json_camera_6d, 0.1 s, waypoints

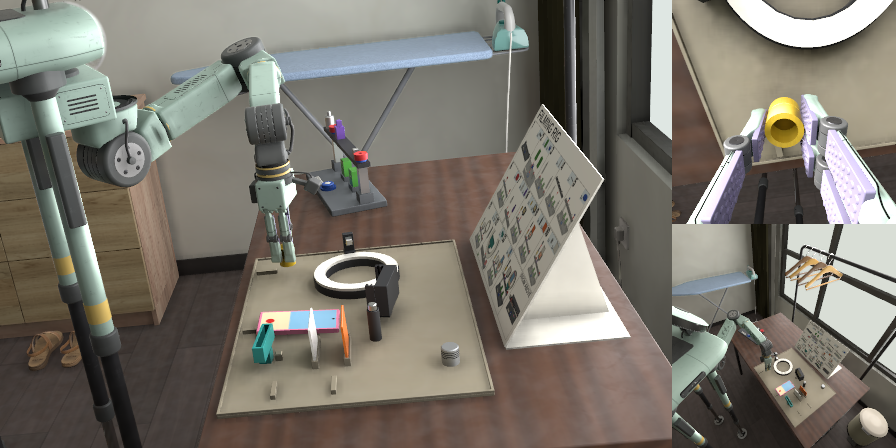R -96 47 1662, 12 92 37, -21 39 -90, 28. Base. Camera 1497, -11 -92 -38
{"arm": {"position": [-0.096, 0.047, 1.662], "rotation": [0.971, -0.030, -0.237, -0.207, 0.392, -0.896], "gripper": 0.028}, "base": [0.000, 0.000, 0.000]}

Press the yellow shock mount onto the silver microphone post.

{"arm": {"position": [-0.088, -0.027, 1.728], "rotation": [0.974, -0.030, -0.224, -0.195, 0.392, -0.899], "gripper": 0.019}, "base": [0.000, 0.000, 0.001]}
